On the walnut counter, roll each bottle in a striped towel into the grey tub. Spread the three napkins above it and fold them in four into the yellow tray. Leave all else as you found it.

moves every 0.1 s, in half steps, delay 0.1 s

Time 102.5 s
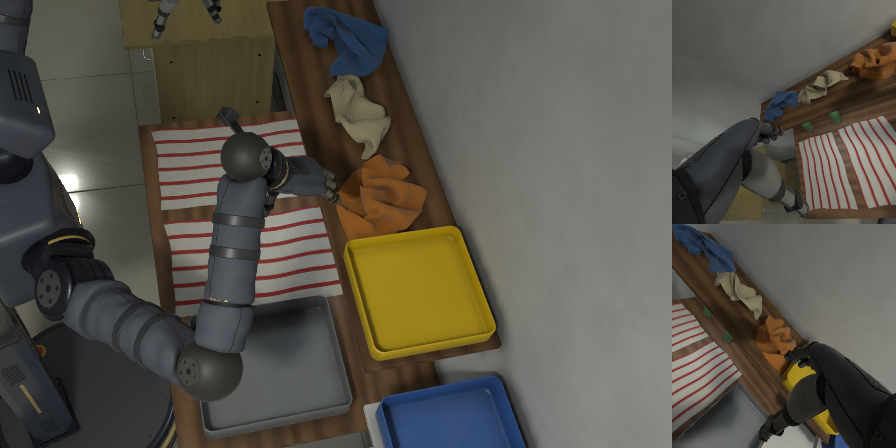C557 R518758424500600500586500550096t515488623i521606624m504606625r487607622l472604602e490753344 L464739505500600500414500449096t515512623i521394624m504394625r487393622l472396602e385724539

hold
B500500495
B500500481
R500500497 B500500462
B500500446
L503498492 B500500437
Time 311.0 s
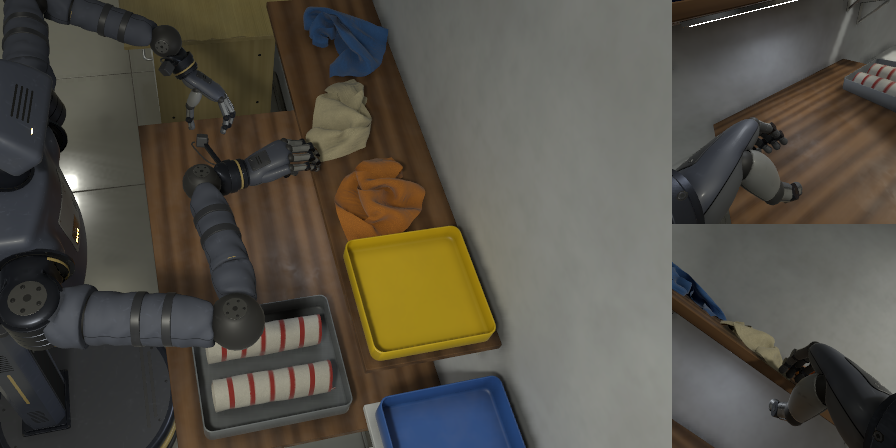C557 R523798475570564531559423526042t515518624i521576625m504575625r487576622l472578610e497781376 L468846534499591458400500502060t515491625i521416625m504415625r487414621l472413609e367789567

R505500504t500497500i500502500m500501500r500504500l500503500
R512498504i500503500m499502500
R518500506t500497500i500504500m499504501r500503500l500502500
R524500505m500504501
R522502507l500502500
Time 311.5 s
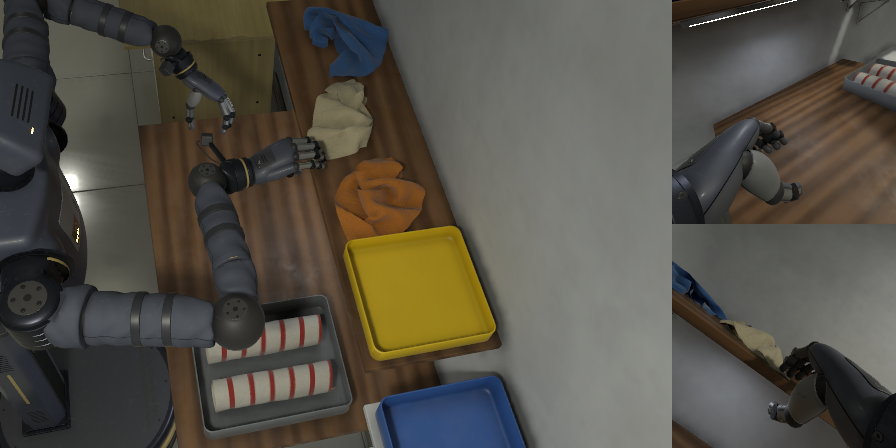C557 R527799476570565531559424526050t514514624i521579625m504579625r487580622l473582610e497781376 L468846534499591458400500502060t515491625i521416625m504415625r487414621l472413609e367789567

R518502503m500502500e500496500
R510500503
hold
R502500501
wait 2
R498502499
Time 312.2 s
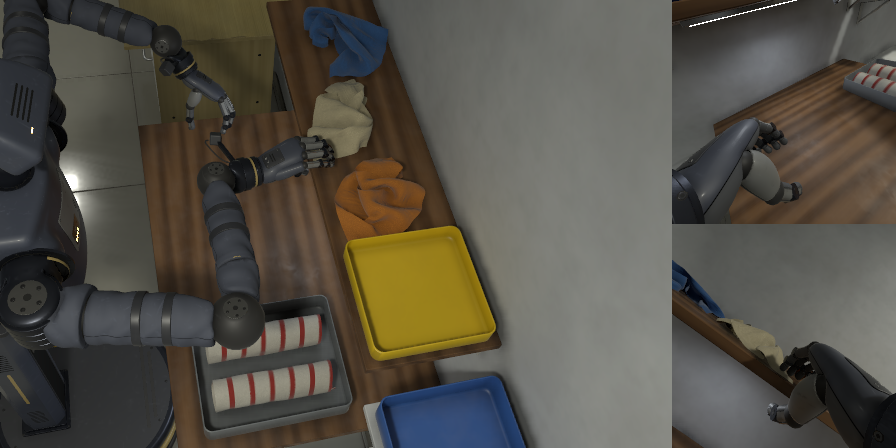C557 R530799477570564531559424526051t514514624i521580625m504580625r487581622l472583610e497781376 L468846534499591458400500502060t515491625i521416625m504415625r487414621l472413609e367789567

R498508499
R500512500
R500512500
R501514498499500502500
Ri500499501
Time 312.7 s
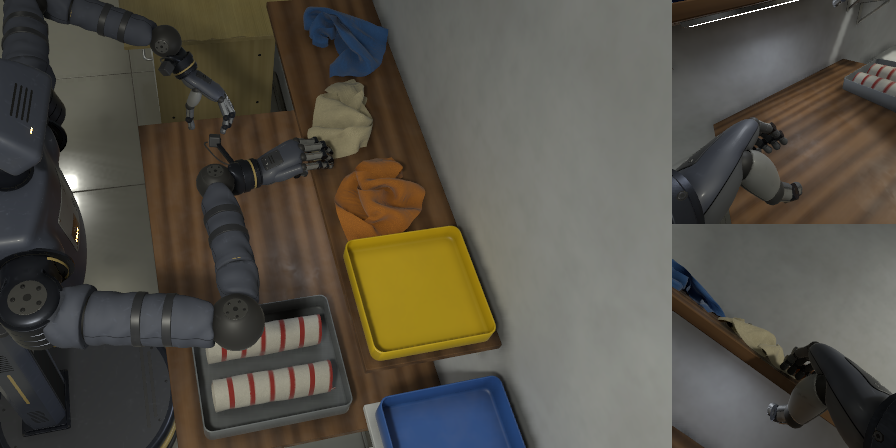C557 R529800477570564531558423526054t514514624i521582625m504583625r487581622l472583610e497782376 L468846534499591458400500502060t515491625i521416625m504415625r487414621l472413609e367789567

Ri500497501m501497500
Rm501496500
Ri500495500m500495500
Rm500494500
R503512502i499494500
R500512500m500494499
R496512499i499493499m500493499
R494512498
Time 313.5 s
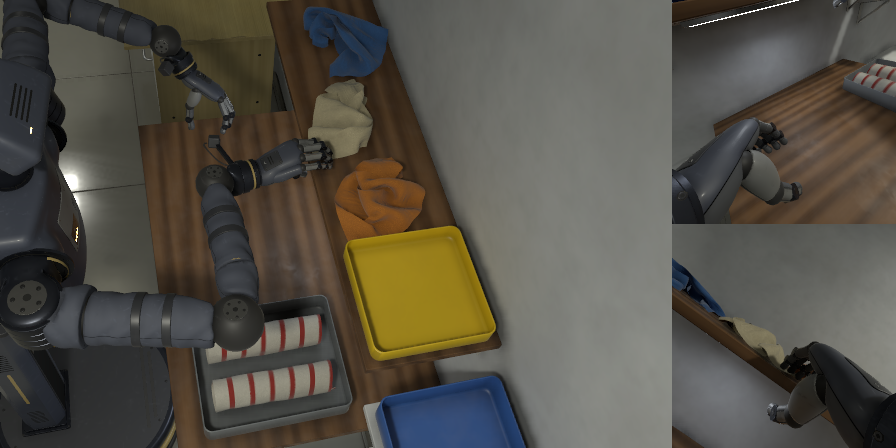C557 R529800477571564531558423526055t514513624i521583626m504583626r487581622l472583610e497782376 L468846534499591458400500502060t515491625i521416625m504415625r487414621l472413609e367789567

R491512498i500492499m500492499
R488510496i500492499
R485510497i500491500m501491499
R487512498m501491499
R487512498i501491500
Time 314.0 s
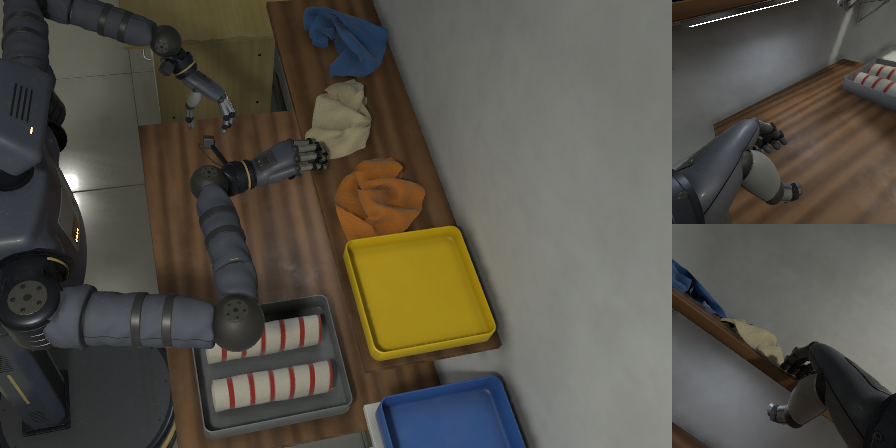C557 R526800476571563531558423526053t514513624i520582625m504582626r487581622l472583610e497782376 L468846534499591458400500502060t515491625i521416625m504415625r487414621l472413609e367789567

R487512498m500491498
R487512498
R488512496i500490499m500490499
R488512496m500491499
R490512497
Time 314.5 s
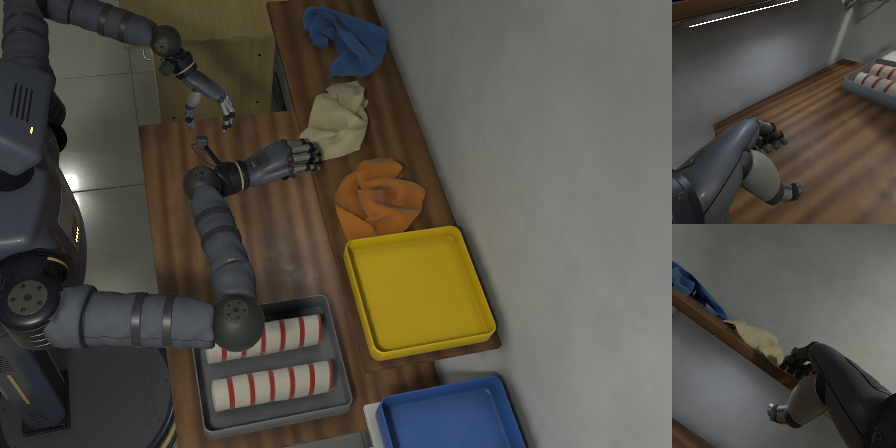C557 R523800475571563531558423526052t514513624i522581625m504581625r487581622l472583610e497783376 L468846534499591458400500502060t515491625i521416625m504415625r487414621l472413609e367789567

R491512498i499491499
hold
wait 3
R502510501t501503500i500496500m500497500r500494500l500494500
R503508502t501508500i500495500
Rl500495500
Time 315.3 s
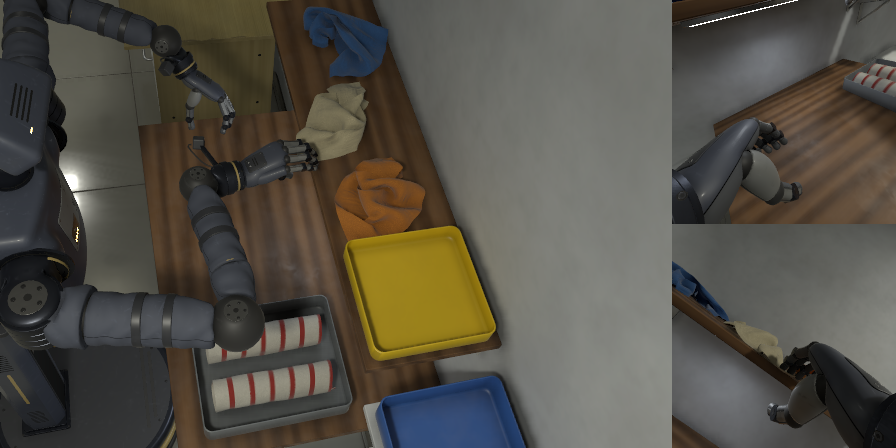C557 R522800475570564531558423526050t515515624i521580625m504581625r487577622l473580610e497783376 L468846534499591458400500502060t515491625i521416625m504415625r487414621l472413609e367789567

R506506502t500506500l500497500
R508504503t500504499i500494499m500495499l500497500
R508504503t500503499i500493499l500497500
R506504502t500503500i500494500m500495500r500498500l500497500
R506502502t500503500i500494500m500496500
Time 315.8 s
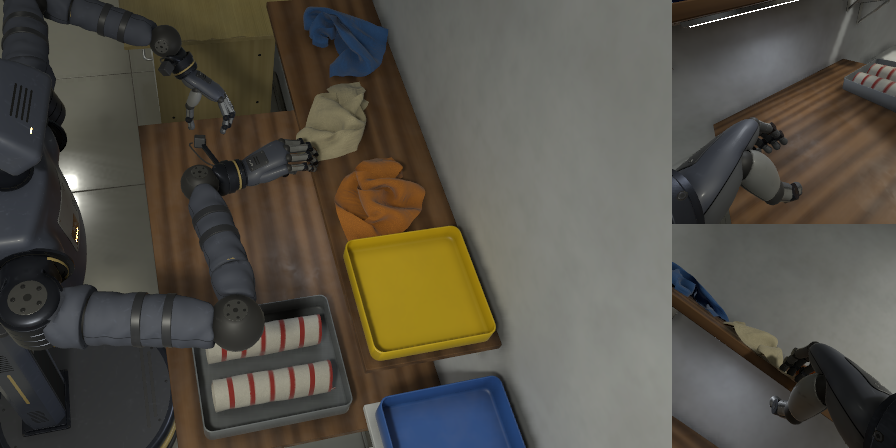C557 R522799476570564531558423526038t515524624i521577625m504577625r487575622l473574610e497782376 L468846534499591458400500502060t515491625i521416625m504415625r487414621l472413609e367789567

R506502502t500499501i500498501m500498501r500496500l500498500
R506502502t499502500i500492500m500492500r500494500l500496500
R506502502i500495500m500495500r500494500
R506502502t500504500i500494500m500492500r500494500l500495500
R503502502i500494500m500494500r500499500
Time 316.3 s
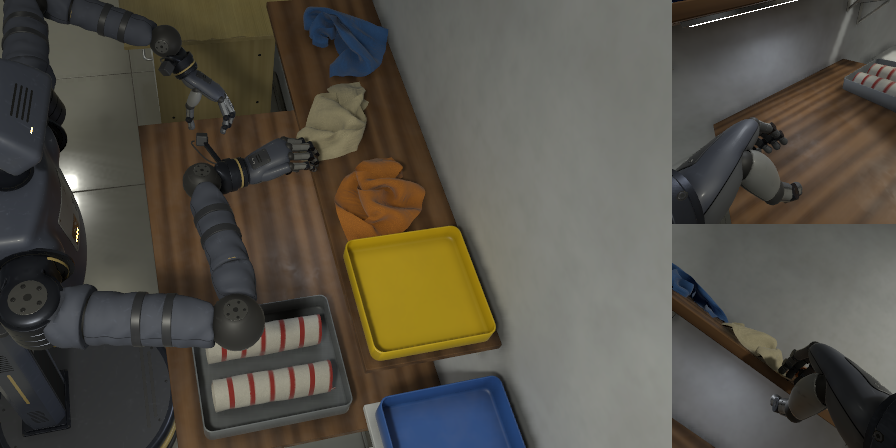C557 R523798476570564531559423526031t515526624i521572626m504572625r487568622l473569610e497782376 L468846534499591458400500502060t515491625i521416625m504415625r487414621l472413609e367789567

R503500502t500503501i500494500m500494500l500495500
R503500502t500503500i500493499m500499499
R502500501t500504500i500492499l500496500
R502498501t500505500
R500496500t500504499i500496499m500498500r500498499l500501500
